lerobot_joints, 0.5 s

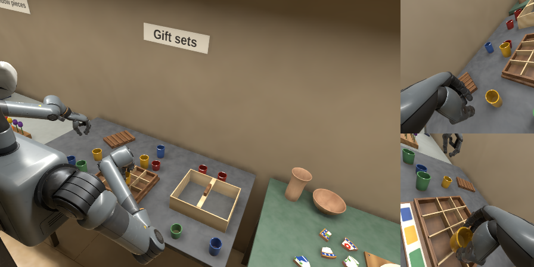R joints 13 36 -44 134 17 -82 33, 441 -51 944, -1 0 -100, 87 50 -1, 44, tips 17 15 124, 26 76 125, 6 75 125, -13 42 59. L joints 27 93 -41 121 72 -38 22, 552 321 995, 1 -1 -100, -92 39 -2, 11, tips 17 -33 123, 25 -60 125, 6 -60 125, -13 -40 66. Torso joints 706. Base. Camera -206 -624 1737, 80 27 -53, 39 -91 12
{"right_j1.pos": 12.8, "right_j2.pos": 35.6, "right_j3.pos": -43.8, "right_j4.pos": 134.2, "right_j5.pos": 17.2, "right_j6.pos": -81.5, "right_j7.pos": 32.6, "right_grip.pos": 46, "right_thumb_x.pos": 17.1, "right_thumb_y.pos": 15.0, "right_thumb_z.pos": 123.6, "right_index_x.pos": 26.2, "right_index_y.pos": 75.7, "right_index_z.pos": 124.8, "right_middle_x.pos": 5.6, "right_middle_y.pos": 75.3, "right_middle_z.pos": 124.6, "right_ring_x.pos": -13.4, "right_ring_y.pos": 41.6, "right_ring_z.pos": 59.3, "left_j1.pos": 26.7, "left_j2.pos": 92.9, "left_j3.pos": -40.7, "left_j4.pos": 120.5, "left_j5.pos": 72.2, "left_j6.pos": -38.4, "left_j7.pos": 22.3, "left_grip.pos": 11, "left_thumb_x.pos": 16.9, "left_thumb_y.pos": -33.0, "left_thumb_z.pos": 123.4, "left_index_x.pos": 24.7, "left_index_y.pos": -60.3, "left_index_z.pos": 124.6, "left_middle_x.pos": 5.6, "left_middle_y.pos": -60.4, "left_middle_z.pos": 124.9, "left_ring_x.pos": -13.1, "left_ring_y.pos": -40.1, "left_ring_z.pos": 66.3, "t1.pos": 706.0, "forward.pos": 0.0, "left.pos": 0.0, "turn_left.pos": 0.0}

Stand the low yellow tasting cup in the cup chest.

{"right_j1.pos": 18.2, "right_j2.pos": 24.0, "right_j3.pos": -56.2, "right_j4.pos": 126.3, "right_j5.pos": 5.3, "right_j6.pos": -85.1, "right_j7.pos": 41.8, "right_grip.pos": 29, "right_thumb_x.pos": 17.2, "right_thumb_y.pos": 23.0, "right_thumb_z.pos": 122.8, "right_index_x.pos": 26.1, "right_index_y.pos": 70.7, "right_index_z.pos": 124.2, "right_middle_x.pos": 5.6, "right_middle_y.pos": 71.9, "right_middle_z.pos": 123.5, "right_ring_x.pos": -13.4, "right_ring_y.pos": 42.6, "right_ring_z.pos": 58.1, "left_j1.pos": 25.4, "left_j2.pos": 93.9, "left_j3.pos": -40.1, "left_j4.pos": 117.6, "left_j5.pos": 65.7, "left_j6.pos": -40.4, "left_j7.pos": 34.0, "left_grip.pos": 11, "left_thumb_x.pos": 17.0, "left_thumb_y.pos": -33.4, "left_thumb_z.pos": 123.0, "left_index_x.pos": 24.5, "left_index_y.pos": -60.4, "left_index_z.pos": 124.6, "left_middle_x.pos": 5.6, "left_middle_y.pos": -60.3, "left_middle_z.pos": 124.9, "left_ring_x.pos": -13.4, "left_ring_y.pos": -40.8, "left_ring_z.pos": 65.6, "t1.pos": 706.0, "forward.pos": 0.0, "left.pos": 0.0, "turn_left.pos": 0.0}
